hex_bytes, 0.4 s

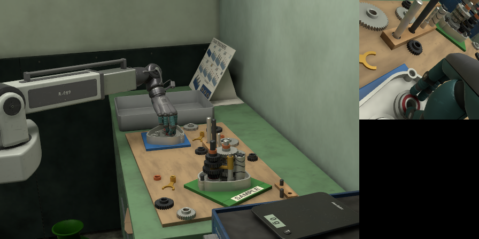R -64 632 1813, -1 100 2, 49 3 -87, 17, tips 15 32 122, 24 64 123, 7 64 123, -9 31 78, -18 32 70. Base. Camera 695, -1 31 95, 100 4 0

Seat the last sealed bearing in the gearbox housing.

7FD8017878027E5800D04800800800800800800800800800800800800800800800800800800
